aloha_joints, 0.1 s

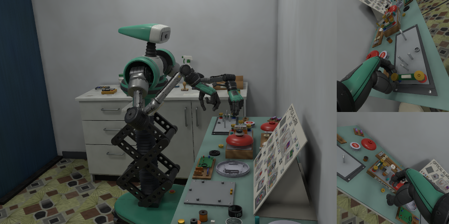R joints 14 52 22 128 59 -98 15, 430 -355 193, 0 0 -100, 100 8 0, 29, tips 15 25 124, 24 69 125, 7 70 126, -10 40 66, -22 39 60. L joints 57 36 -53 97 70 -67 -19, 520 60 44, 0 1 -100, -43 90 1, 23, tips 16 -27 124, 24 -66 126, 6 -65 125, -10 -40 62, -21 -39 56. Torso joints 239. Base. Camera 648 -1959 648, -25 93 -28, 97 24 -7
[0.987, 0.636, -0.923, 1.692, 1.226, -1.175, -0.332, 0.24, 0.016, -0.027, 0.124, 0.024, -0.066, 0.126, 0.006, -0.065, 0.125, -0.010, -0.040, 0.062, -0.021, -0.039, 0.056, 0.239, 0.903, 0.387, 2.240, 1.028, -1.711, 0.255, 0.31, 0.015, 0.025, 0.124, 0.024, 0.069, 0.125, 0.007, 0.070, 0.126, -0.010, 0.040, 0.066, -0.022, 0.039, 0.060, 0.239, 0.000, 0.000, 0.000]

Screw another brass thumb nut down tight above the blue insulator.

[0.931, 0.659, -0.933, 1.852, 0.869, -1.179, 0.248, 0.18, 0.015, -0.028, 0.124, 0.024, -0.061, 0.125, 0.006, -0.060, 0.125, -0.010, -0.040, 0.066, -0.021, -0.039, 0.060, 0.240, 0.904, 0.385, 2.240, 1.027, -1.711, 0.256, 0.31, 0.014, 0.024, 0.125, 0.024, 0.068, 0.125, 0.007, 0.070, 0.125, -0.010, 0.040, 0.066, -0.021, 0.039, 0.059, 0.238, 0.000, 0.000, 0.000]
